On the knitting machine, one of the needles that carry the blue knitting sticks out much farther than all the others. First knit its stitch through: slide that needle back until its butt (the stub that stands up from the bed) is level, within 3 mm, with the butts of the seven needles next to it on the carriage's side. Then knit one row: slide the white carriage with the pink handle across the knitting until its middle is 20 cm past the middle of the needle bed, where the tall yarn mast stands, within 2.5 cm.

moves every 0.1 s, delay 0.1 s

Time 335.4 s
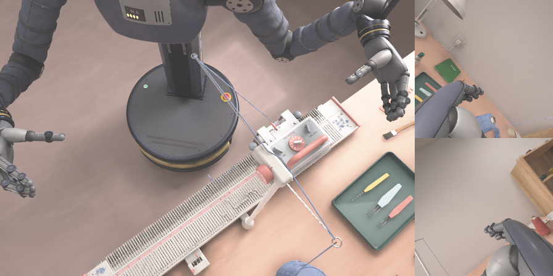C570 R422654295597507476480463409096t515488623i521606624m504606625r487607622l472604602e366714386 L586658329443500418419480555096t515512623i521394624m504394625r487393622l472396602e558723405

hold
R500497500 L500497500
R500490500e500491500 L500491500e500491500
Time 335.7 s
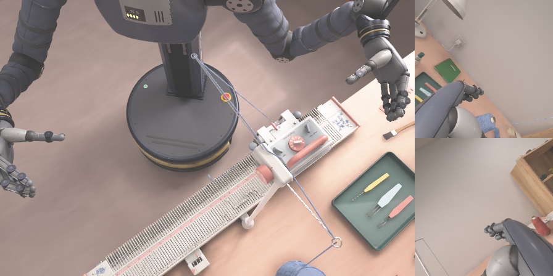C570 R422654295597507476480463409096t515488623i521606624m504606625r487607622l472604602e366714386 L586657329443500418419480555096t515512623i521394624m504394625r487393622l472396602e558723405

R500482500e500482500 L500483500e499482500
R500477501e499478500 L500476501e501477500
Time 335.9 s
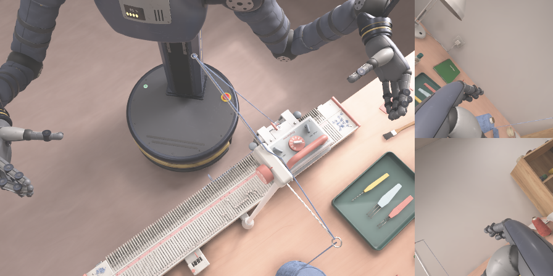C570 R422650295597507476480463409096t515488623i521606624m504606625r487607622l472604602e366713386 L586654328443500418419480555096t515512623i521394624m504394625r487393622l472396602e559721405

R500476501e499478498 L500475501e504477500
R500477500e499479498 L500477500e503479500
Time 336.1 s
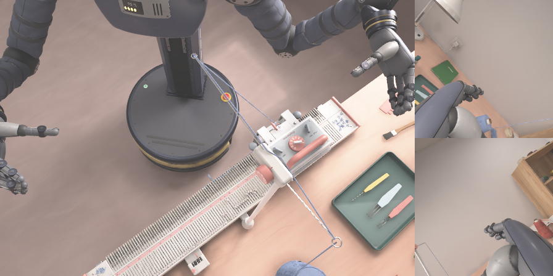C570 R422645295597507476480463409096t515488623i521606624m504606625r487607622l472604602e366708386 L586649329443500418419480555096t515512623i521394624m504394625r487393622l472396602e559716405

R500480499e500480500 L500481499e500481500
R500483500e501481502 L500483500e497482500
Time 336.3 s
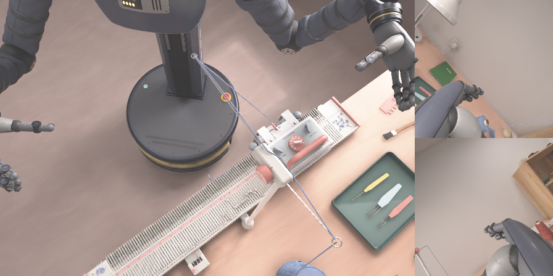C570 R422640295597507476480463409096t515488623i521606624m504606625r487607622l472604602e366703385 L586644329443500418419480555096t515512623i521394624m504394625r487393622l472396602e560711405

R500489500e502485505 L500488500e493485501
hold
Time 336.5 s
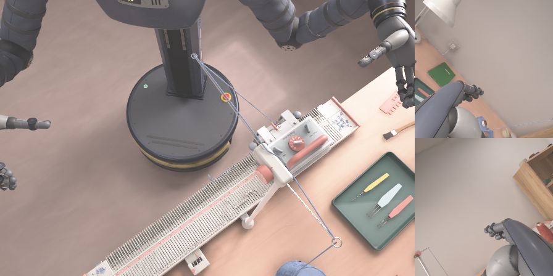C570 R422637295597507476480463409096t515488623i521606624m504606625r487607622l472604602e366699386 L586640329443500418419480555096t515512623i521394624m504394625r487393622l472396602e560707405

R500500500
L500500500
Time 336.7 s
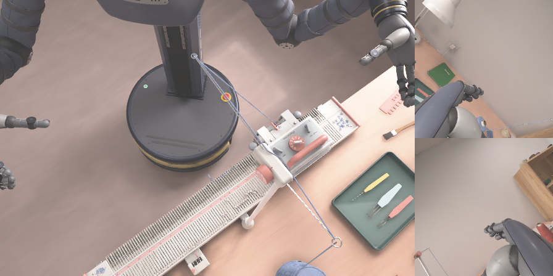C570 R422637295597507476480463409096t515488623i521606624m504606625r487607622l472604602e366697387 L586640329443500418419480555096t515512623i521394624m504394625r487393622l472396602e558705406

hold
hold
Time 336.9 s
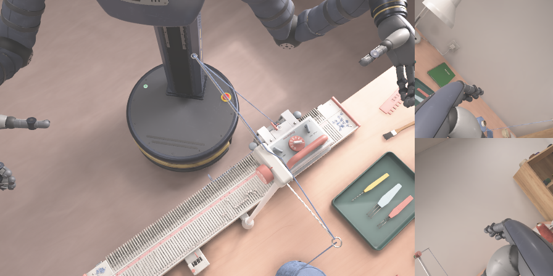C570 R422637295597507476480463409096t515488623i521606624m504606625r487607622l472604602e366697387 L586640328443500418419480555096t515512623i521394624m504394625r487393622l472396602e558705406

Rt519509500m500489500r500493501l500492504
Rt520516501i501492502m500483501r500483503l498488506
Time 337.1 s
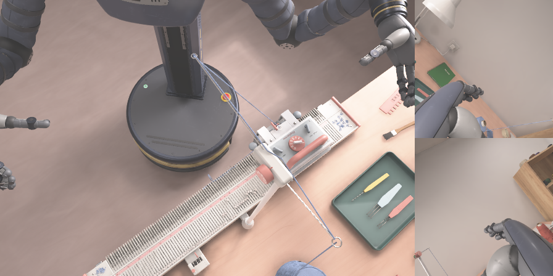C570 R422636295597507476480463409096t515488623i521606624m504606625r487607622l472604602e366697387 L586640329443500418419480555096t515512623i521394624m504394625r487393622l472396602e558705406

Rt518531502i501483504m499484501r498483503l496485507
Rt508537500i503483504m499483499r496482501l497484505
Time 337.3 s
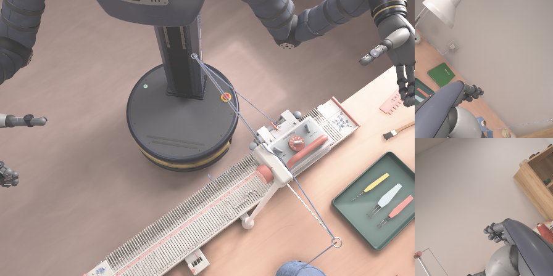C570 R422636295597507476480463409083t532499624i522601626m504594626r487596624l471595607e366697386 L586640329443500418419480555096t515512623i521394624m504394625r487393622l472396602e558705406

Rt504541494i501482502m500483498r498483500l498484504
Rt503541488i500482501m501484497r500483499l499484503
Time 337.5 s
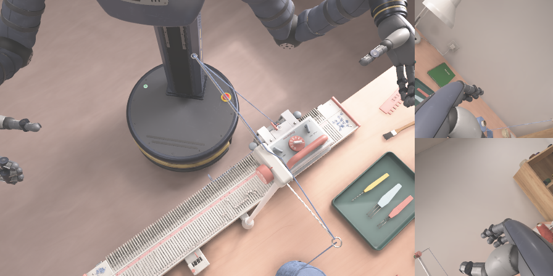C570 R422636295597507476480463409049t537523625i523589628m503584625r485585624l468585610e366697386 L586640329443500418419480555096t515512623i521394624m504394625r487393622l472396602e558705406

Rt502538482i499483500m501484496r502484497l501485501
Rt500533477i499484499m501485495r502484496l503485500
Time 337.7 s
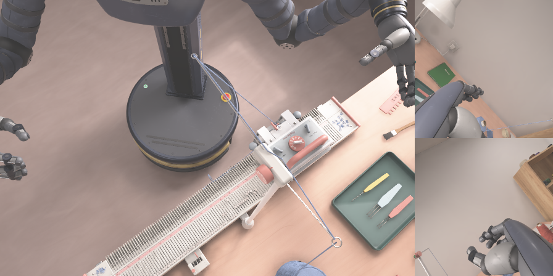C570 R422636295597507476480463409012t539548618i523577629m504574624r485574624l467576612e366697386 L586640329443500418419480555096t515512623i521394624m504394625r487393622l472396602e558705406

Rt498528475i499484498m501485494r502484495l505486499
Rt497518479i499484497m501486493r502485494l506487498
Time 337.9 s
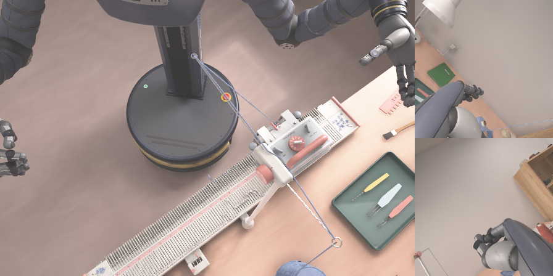C570 R422636295597507476480463409000t539569604i522568628m504564620r486564621l470566612e366697386 L586640329443500418419480555096t515512623i521394624m504394625r487393622l472396602e558705406

Rm500487492r502486493l506487497
Rm500488491r502486492l505487496
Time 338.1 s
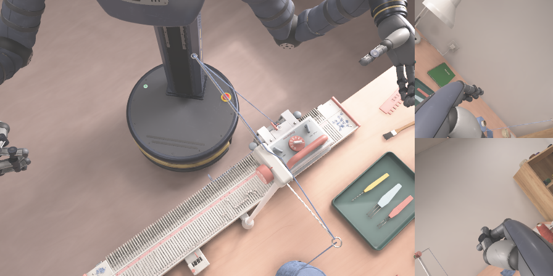C570 R422636295597507476480463409000t537579593i522559627m505555616r488554617l474557611e366697386 L586640329443500418419480555096t515512623i521394624m504394625r487393622l472396602e558705406

R501501500t498504494m500488490r502487491l505487495
R509509501499499503500t498504495m500489490r501488491l505488494
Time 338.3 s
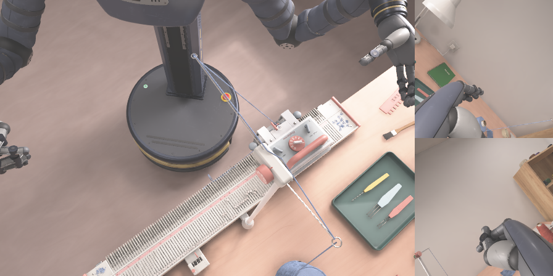C570 R422636295597507476480463409000t537579593i521558626m505547610r489546612l477549608e366697386 L586640329443500418419480555096t515512623i521394624m504394625r487393622l472396602e558705406

R518518501497497507500t498504497m500490489r502489490l505488493
R525525501495496511500t498504498m500491489r501490489l504491494
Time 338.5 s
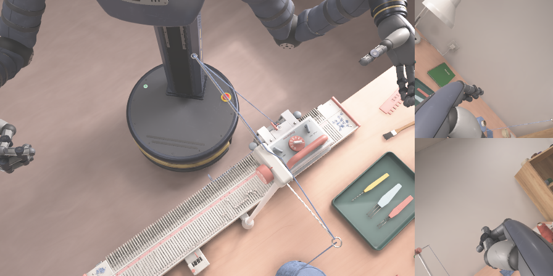C570 R425639295597510477482461410000t537579593i521558626m505540604r490538606l479541605e367697387 L585640329443500418419480555096t515512623i521394624m504394625r487393622l472396602e558705406

R530529501493496515500t498504498m500492488r501491489l503494495
R531530501493495516500t499504497m500493488r501492488l503497496
